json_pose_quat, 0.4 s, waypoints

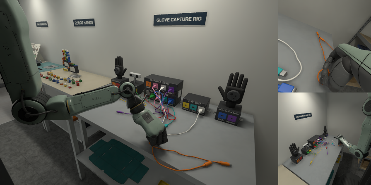R 374 -339 16, 18 -7 -98, -26 -97 3, 0, tips 22 47 129, 25 63 131, 8 54 78, -14 51 70. Base. Camera -71 -559 467, 74 53 -40, 59 -81 1
{"arm": {"position": [0.374, -0.339, 0.016], "rotation": [0.025, 0.987, -0.129, 0.096], "gripper": 0.000, "thumb": [0.022, 0.047, 0.129], "index": [0.025, 0.063, 0.131], "middle": [0.008, 0.054, 0.078], "ring": [-0.014, 0.051, 0.070]}, "base": [0.000, 0.000, 0.000]}

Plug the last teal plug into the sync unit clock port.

{"arm": {"position": [0.373, -0.262, 0.016], "rotation": [0.011, 0.994, -0.110, 0.012], "thumb": [0.023, 0.055, 0.125], "index": [0.027, 0.055, 0.127], "middle": [0.008, 0.054, 0.076], "ring": [-0.014, 0.052, 0.068]}}
